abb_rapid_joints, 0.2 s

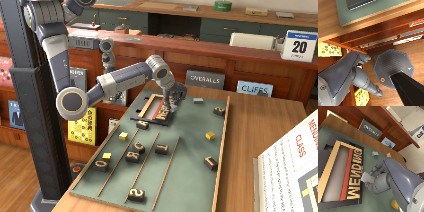R joints 49 42 -77 91 57 -64 -26, 498 -105 79, 3 2 -100, 57 82 3, 11, tips 15 28 124, 16 64 125, 7 44 67, -9 40 59, -21 39 54. L joints 20 -42 -15 125 0 -80 0, 163 126 -9, -52 -22 -82, -84 -3 54, 96, tips 15 12 123, 21 -106 124, 4 -106 125, -13 -107 122, -28 -104 102. Torso joints 671. Base. Camera 492 -1079 645, -4 86 -51, 100 6 3
T_ROB_R: MoveAbsJ [49.4,42.3,-76.5,91.2,57.2,-64.0,-26.2], vmax, fine, tool0;
T_ROB_R: g_MoveTo 11.1;
T_ROB_R: Set_thumb [15.1,27.6,123.9];
T_ROB_R: Set_index [15.6,63.8,125.0];
T_ROB_R: Set_middle [6.7,43.6,66.7];
T_ROB_R: Set_ring [-9.5,39.9,58.9];
T_ROB_R: Set_little [-21.1,39.5,53.7];
T_ROB_L: MoveAbsJ [19.7,-42.3,-15.2,125.0,-0.4,-79.9,0.5], vmax, fine, tool0;
T_ROB_L: g_MoveTo 96.0;
T_ROB_L: Set_thumb [15.1,12.0,123.1];
T_ROB_L: Set_index [21.1,-105.7,124.2];
T_ROB_L: Set_middle [4.0,-106.2,125.3];
T_ROB_L: Set_ring [-12.5,-106.9,121.5];
T_ROB_L: Set_little [-28.1,-104.4,102.2];
Set_torso [671.4];
Set_base [0.0,0.0,0.0];

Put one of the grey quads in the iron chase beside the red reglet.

T_ROB_R: MoveAbsJ [59.4,40.5,-82.2,96.6,65.6,-70.1,-41.8], vmax, fine, tool0;
T_ROB_R: g_MoveTo 0.0;
T_ROB_R: Set_thumb [16.1,37.5,121.6];
T_ROB_R: Set_index [17.2,54.6,122.7];
T_ROB_R: Set_middle [6.7,43.6,63.7];
T_ROB_R: Set_ring [-9.6,40.8,57.3];
T_ROB_R: Set_little [-21.1,40.5,51.7];
T_ROB_L: MoveAbsJ [19.7,-42.2,-15.3,124.9,-0.5,-79.9,0.5], vmax, fine, tool0;
Set_base [0.1,0.1,0.0];
